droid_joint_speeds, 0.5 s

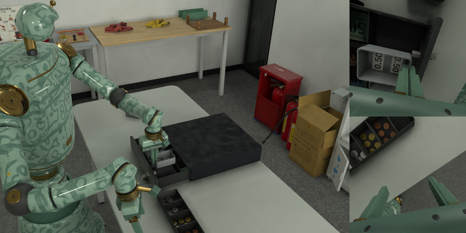R joints 45 48 -29 92 92 -114 49, 539 -382 887, 21 3 -98, 16 -99 0, 80. L joints 61 -3 -54 67 86 -129 39, 518 -9 843, -1 1 -100, -86 -51 0, 2. Torso joints 310. Base. Camera 734 -1100 1713, -10 85 -51, 99 12 0

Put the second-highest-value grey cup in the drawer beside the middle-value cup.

[0.00, 0.00, 0.00, 0.00, 0.00, 0.00, 0.00, 0.28, -0.10, 0.00, -0.05, -0.13, -0.25, 0.31, -0.25, 1.00, 0.000, 0.000, 0.000, 0.000]
